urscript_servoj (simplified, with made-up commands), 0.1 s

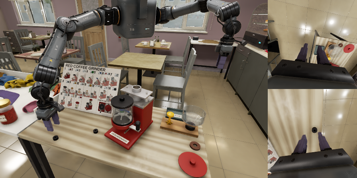R joints 77 62 -129 46 -46 27 -145, 407 -692 829, 0 1 -100, 80 -60 -1, 40. L joints 108 22 -122 65 -74 25 -4, 619 241 1078, 0 0 -100, 71 -71 0, 34. Torso joints 489. Base. Camera 1095 -590 1344, -78 42 -47, 47 88 1
right: servoj([1.3393, 1.0765, -2.2456, 0.8036, -0.7962, 0.4793, -2.5338])
right: rq_move(145)
left: servoj([1.8787, 0.3916, -2.1219, 1.1351, -1.2990, 0.4357, -0.0622])
left: rq_move(164)
set_torso([0.489])
set_base([0.000, 0.000, 0.0000])

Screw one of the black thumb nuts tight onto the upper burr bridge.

right: servoj([1.2481, 1.0168, -2.2641, 0.7270, -0.6971, 0.5214, -2.5906])
left: servoj([1.8785, 0.3911, -2.1218, 1.1338, -1.2987, 0.4366, -0.0627])
set_base([0.000, 0.000, -0.0001])
